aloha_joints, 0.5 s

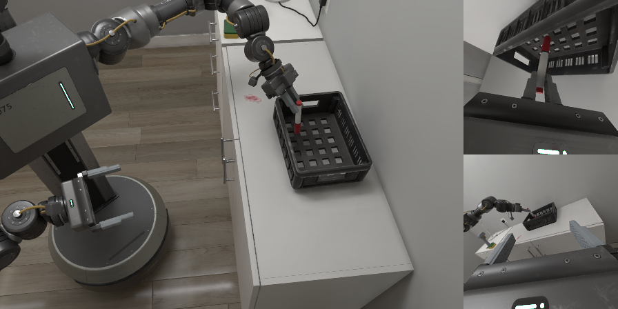R joints 43 25 -36 137 -47 -28 -85, 442 25 1055, 37 93 -7, 89 -38 -25, 110. L joints 54 92 -47 114 -53 -19 114, 516 589 980, 73 11 -68, -15 99 0, 15. Torso joints 657. Camera 908 -78 1793, -41 40 -82, 70 72 1
[0.941, 1.611, -0.829, 1.981, -0.923, -0.329, 1.989, 0.14, 0.752, 0.440, -0.630, 2.394, -0.828, -0.486, -1.479, 1.00, 0.657]

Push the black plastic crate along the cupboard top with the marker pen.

[0.894, 1.665, -0.917, 2.114, -0.796, -0.352, 1.989, 0.08, 0.752, 0.441, -0.629, 2.395, -0.828, -0.487, -1.479, 1.00, 0.657]
